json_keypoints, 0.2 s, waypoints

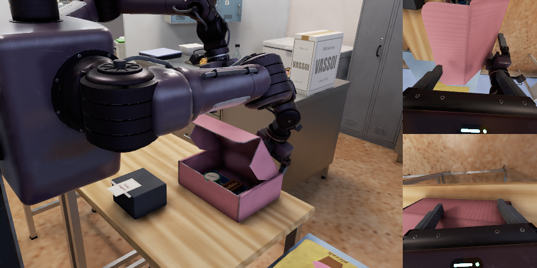R 649 -61 65, -1 28 -96, 1 -96 -28, 110. L 534 1 287, 1 -35 -94, 100 2 1, 110. Base. Camera -135 -614 603, 62 67 -41, 74 -67 3
{"right": {"points": [650.3, -94.3, 180.4, 648.9, 1.2, 83.1, 649.7, -123.5, 47.2]}, "left": {"points": [532.1, 42.9, 399.4, 598.7, 2.1, 287.6, 469.2, 0.1, 286.3]}, "base": [0.0, 0.0, 0.000]}

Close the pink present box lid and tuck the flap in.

{"right": {"points": [649.7, -93.3, 181.2, 648.5, 2.2, 83.7, 649.2, -122.6, 47.9]}, "left": {"points": [531.8, 43.2, 399.4, 598.2, 2.6, 287.4, 468.7, 0.7, 286.2]}}
